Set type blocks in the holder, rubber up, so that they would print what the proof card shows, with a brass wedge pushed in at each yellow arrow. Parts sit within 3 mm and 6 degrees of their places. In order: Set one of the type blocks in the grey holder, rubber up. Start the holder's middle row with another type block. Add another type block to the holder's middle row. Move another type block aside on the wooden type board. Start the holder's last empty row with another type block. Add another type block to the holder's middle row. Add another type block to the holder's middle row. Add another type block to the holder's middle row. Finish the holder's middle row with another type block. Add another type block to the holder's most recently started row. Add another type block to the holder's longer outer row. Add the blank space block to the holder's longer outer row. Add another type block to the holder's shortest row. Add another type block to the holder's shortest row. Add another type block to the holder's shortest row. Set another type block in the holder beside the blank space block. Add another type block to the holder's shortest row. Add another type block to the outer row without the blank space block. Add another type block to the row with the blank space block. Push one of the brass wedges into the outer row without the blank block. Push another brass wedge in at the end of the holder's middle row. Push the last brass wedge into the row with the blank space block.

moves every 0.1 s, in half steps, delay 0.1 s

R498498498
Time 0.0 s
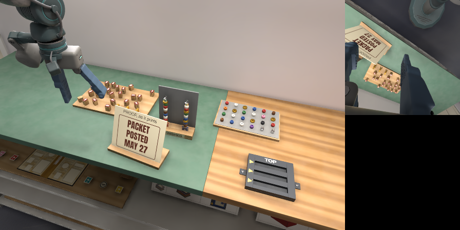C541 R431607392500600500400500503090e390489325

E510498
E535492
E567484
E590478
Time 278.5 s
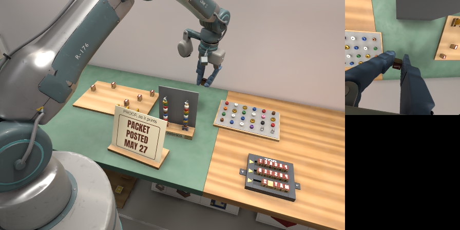C541 R534632452493600505420491560019e484522387

R545496442503580500500
R545500439502580501500
R547500433502580501500
R549502425503578499500
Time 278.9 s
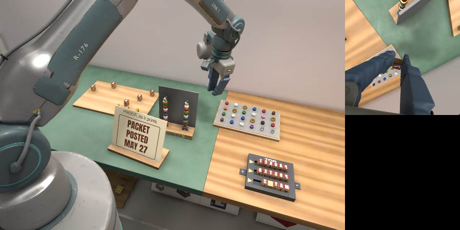C541 R545632440496599511467489594019e487518379

R551504413502578499500
R553508400502576498500
R555514387500558500500
R555516380500536500500
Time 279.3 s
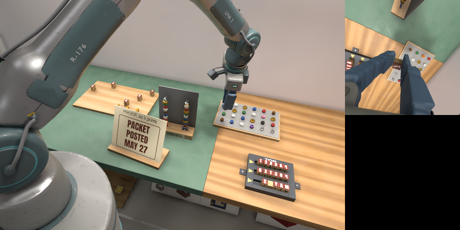C541 R556634422503599513521486597019e491514369

R550524376500516500500
R544528376
R535534375
R529540377
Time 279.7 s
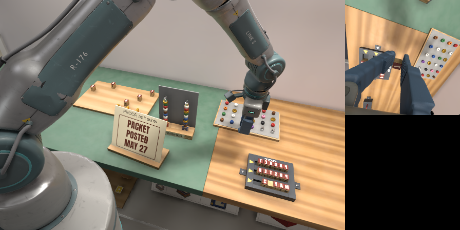C541 R565639399504599514531486594019e498513357

R522548381
R517552389
R511554412
R503552438
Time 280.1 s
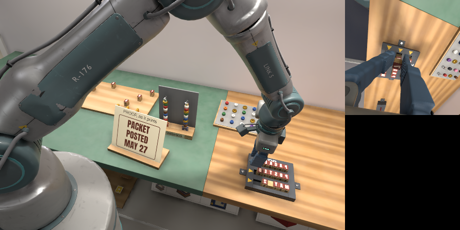C541 R571651372504599514531486594019e505516346

R500540468
R498528488
R497512499
R497502499499500498500
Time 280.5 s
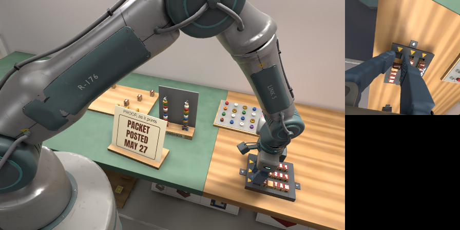C541 R572659366504599513531486594019e510521343

hold
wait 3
R497498499
R496498499
hold
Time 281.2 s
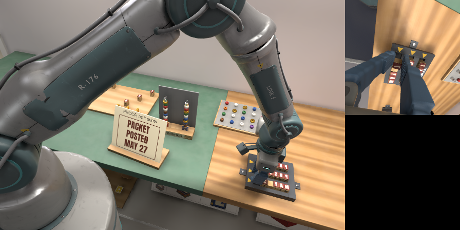C541 R572659366505599513531486594019e510521343

hold
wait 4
R498506501503500501500
R498516501504500501500
R500520500
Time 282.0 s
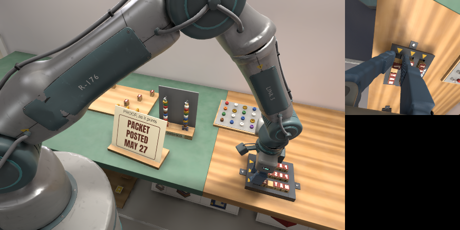C541 R571660367504599514531486594019e510522343

R499516498502500499500
R497510499
R497506497
R497502497
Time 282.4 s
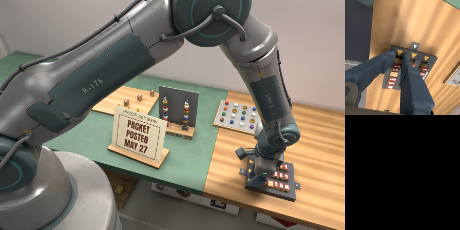C541 R572664367504599515531485594019e512525343

R497502497
R499504496494500502500
R499506498487500504500
R502504499483500506500
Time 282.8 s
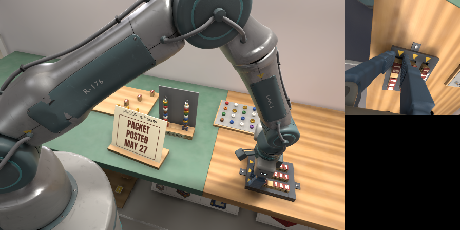C541 R571665367504599514531486594019e513525344

R502502499485500505500
R505498496489500504500
R503498497
R501498497
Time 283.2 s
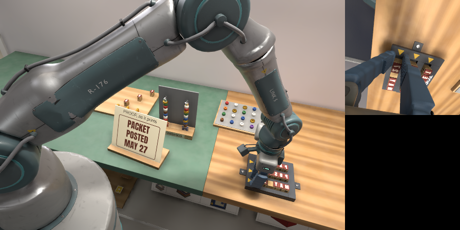C541 R573666367500600502531498595019e514529347

hold
hold
R497498499500500500510
R497496499500500500507
hold
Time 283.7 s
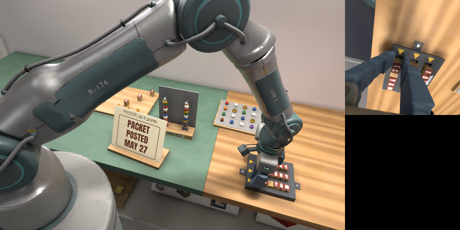C541 R573666367500600502531498595019e514529348

R498496501
hold
hold
hold
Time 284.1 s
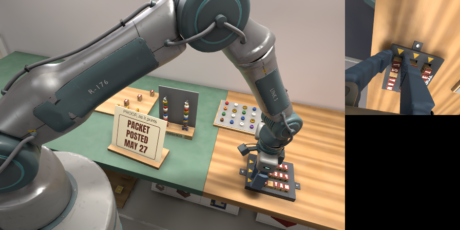C541 R573666367500600502531498595026e514529348

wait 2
R497480499
R496458499
R485434499
R466420499
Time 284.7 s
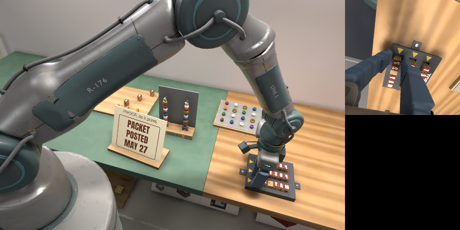C541 R573663367500600502531498595026e512526347

R438408503
R417404510
R404408521
R399414531498500501500
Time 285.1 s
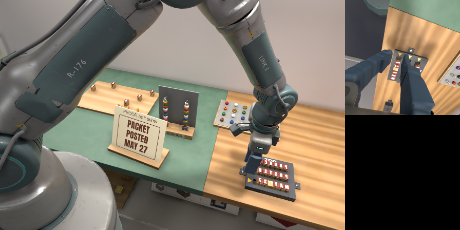C541 R564647368500600502531498595026e500510346

R397420538
R395424545
R394428549
R394432556
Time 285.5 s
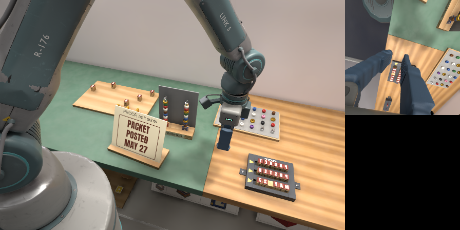C541 R540628376501600501531498595026e480495347

R394440562
R395446566
R395452572
R395456578499500503500
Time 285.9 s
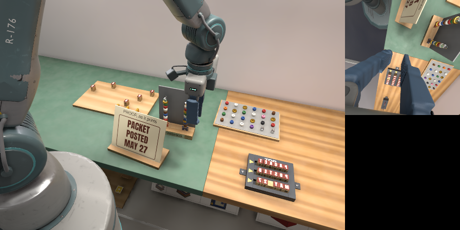C541 R519616389501600501531499595026e462486347

R396466582
R398474588
R401488591
R403498597
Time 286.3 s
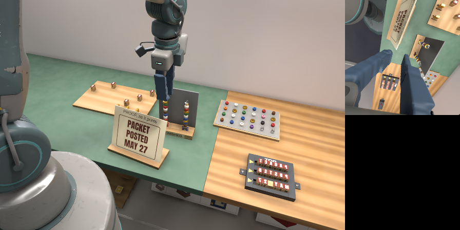C541 R498609406501600500531500595026e451483349

R408516598
R415532600
R426554596
R436572593501500502500
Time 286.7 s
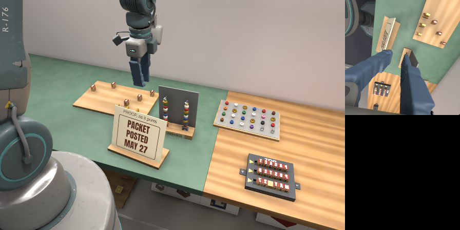C541 R481610423501600500531500595026e447486360

R450592584
R463604573
R475614559
R485616545
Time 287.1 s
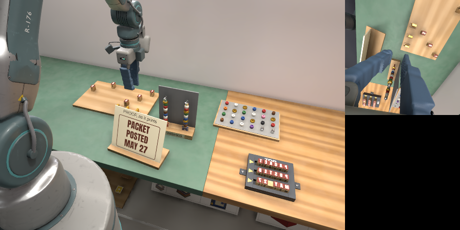C541 R469629444500600499531501595026e448497380

R492606528
R497588516
R497560505
R498536501
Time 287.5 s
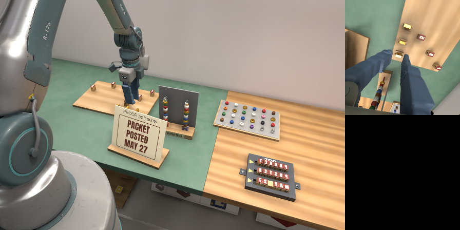C541 R467651451500600499531501595026e450511395

R499514498
R499504498
hold
hold
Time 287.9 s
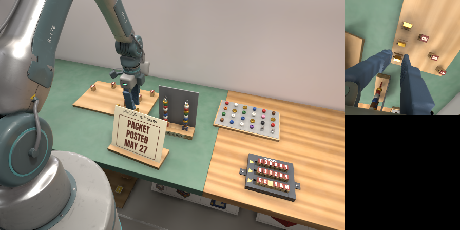C541 R467656451500600500531500595026e451514397

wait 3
R499506498500502500496
R499514498
R499520498500502500500
R499522496
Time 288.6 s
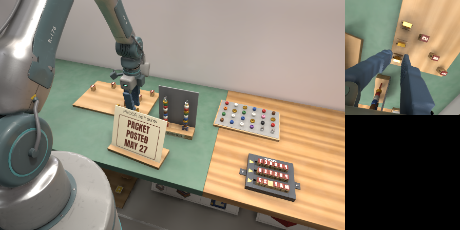C541 R467658451500600500532500595023e451515398

R498522494
R499520496
R499514496
R499508496
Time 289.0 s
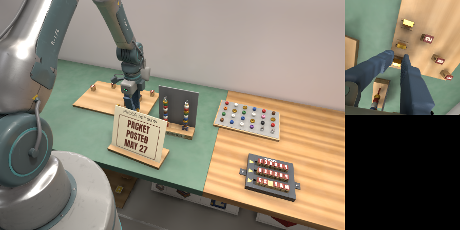C541 R467662451500600500533500595022e452518401

hold
hold
hold
R497498499500500500493
hold
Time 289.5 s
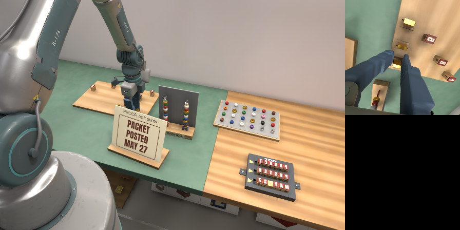C541 R467664450500600500533500595022e452519401

hold
hold
R499496498
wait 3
R497480499
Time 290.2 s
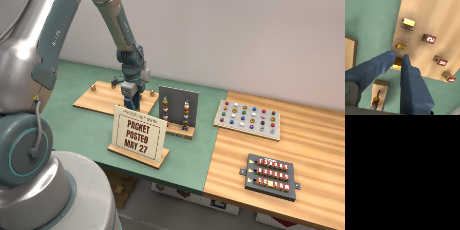C541 R467664450500600500533500595018e452519401

R497458499
R499426496
R500404494
R503384484500500500500
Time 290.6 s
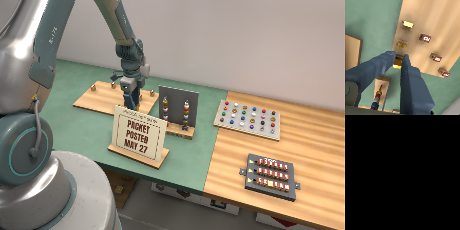C541 R467657450500600500533500595018e451514397

R506376475502500499500
R514374461
R525380449
R538392438502500499500
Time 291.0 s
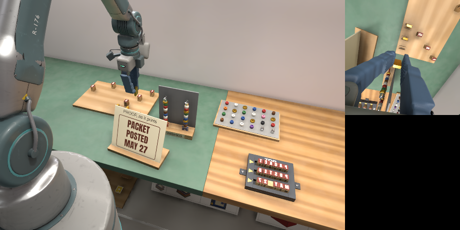C541 R469632446500600502533498594018e448498382

R550402430
R564420421502500499500
R577436417
R589458415501500497500
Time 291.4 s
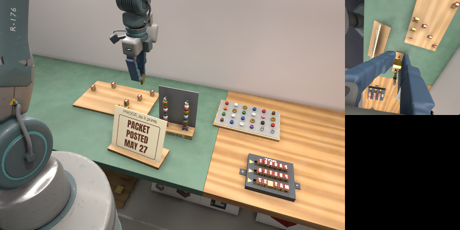C541 R479611432500600504533496594018e447487362

R596474415501500497500
R601492419503500497500
R606506422
R610520427501500497500
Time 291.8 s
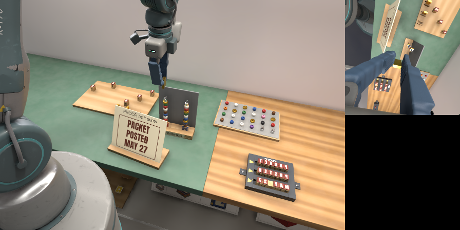C541 R499605414501600506532494594018e451484351

R610530431503500497500
R609538436
R609546440503498495500
R609554448
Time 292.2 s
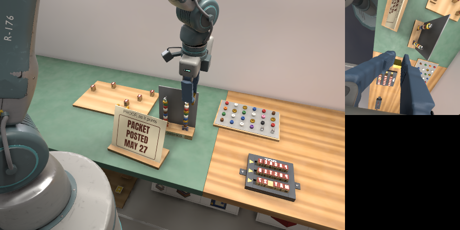C541 R521611400501600508532492594018e463487349

R609560454503500497500
R608566458
R607572461503500497500
R604578470503500495500
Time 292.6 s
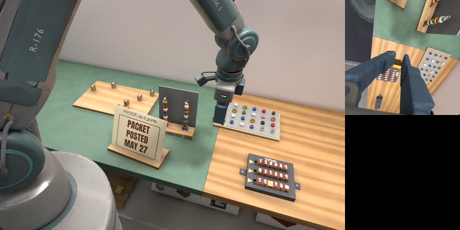C541 R544623390502599510531490594018e480495350

R600582478503500495500
R594586486503500497500
R586588493
R563584499
